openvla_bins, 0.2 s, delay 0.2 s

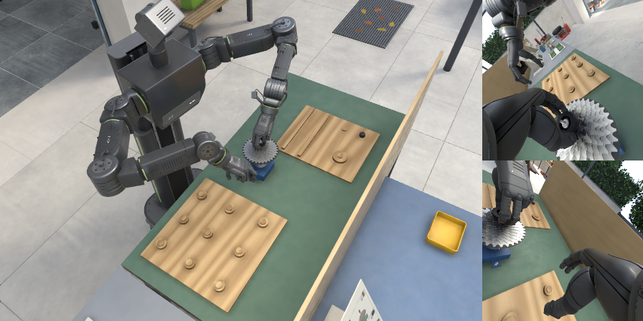R -3 56 1299, 4 62 78, 100 0 -5, 60, tips 12 3 105, 20 76 105, 5 76 105, -8 34 55, -18 33 50. L 70 -72 1443, 5 62 78, 45 -71 54, 32, tips 13 -17 104, 20 -62 105, 4 -62 105, -8 -36 47, -18 -35 43. Base. Camera 1259, -4 -62 -78

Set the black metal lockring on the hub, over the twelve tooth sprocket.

128 128 128 128 128 128 188 128 128 128 128 128 128 128 128 128 128 128 128 128 128 128 128 128 128 130 158 168 57 128 128 128 128 128 128 128 128 128 128 128 128 128 128 128 128 128 128
